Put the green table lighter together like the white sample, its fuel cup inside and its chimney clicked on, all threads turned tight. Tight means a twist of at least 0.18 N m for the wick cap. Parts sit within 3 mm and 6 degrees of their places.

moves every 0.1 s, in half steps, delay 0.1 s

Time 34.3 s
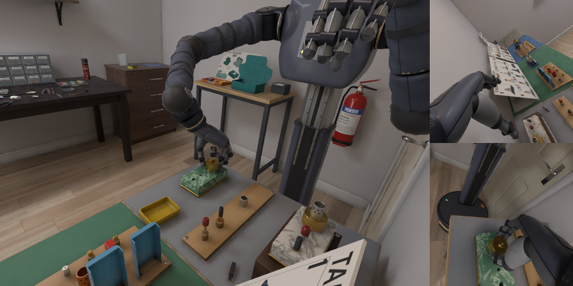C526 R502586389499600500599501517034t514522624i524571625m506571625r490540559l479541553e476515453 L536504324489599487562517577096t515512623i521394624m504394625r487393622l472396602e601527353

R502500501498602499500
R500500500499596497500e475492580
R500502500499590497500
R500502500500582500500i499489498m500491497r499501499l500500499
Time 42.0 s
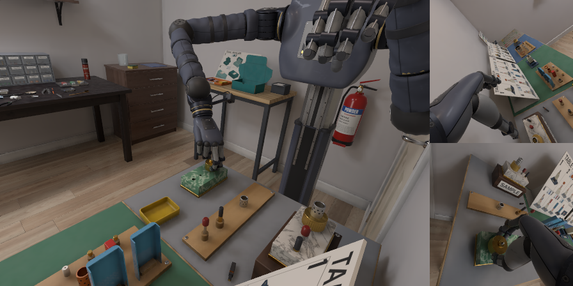C526 R502587389500600500537500407034t515522624i524571625m506571625r490542556l478542551e465503477 L537505323489599487562517577096t515512623i521394624m504394625r487393622l472396602e601527353

R504502501500556500500
R504502501500570500500
R502502501500590500500
R502500501500602500500e529564469
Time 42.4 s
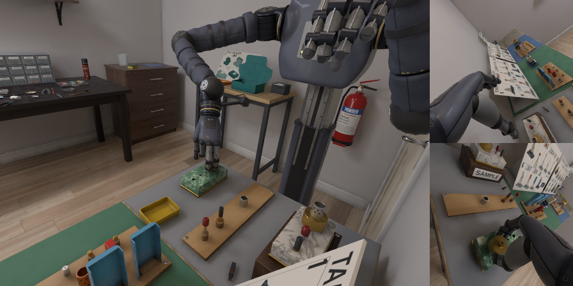C526 R502587389501600500483500401034t515522624i524571625m506571625r490542556l478542551e468517481 L536504324489599487562517577096t515512623i521394624m504394625r487393622l472396602e601527353

R502500501500604500500
R503502499501604503500
R503500499502604501500e549552425
R503500499502594501500
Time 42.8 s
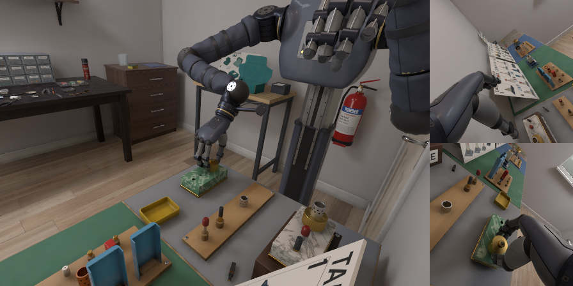C526 R502587389501600499424500435034t515522624i524571625m506571625r490542556l478542551e474527472 L536504324489598486562517577096t515512623i521394624m504394625r487393622l472396602e601527353

R501500498502578501500
R502500501502550501500
hold
R500500500502504501500
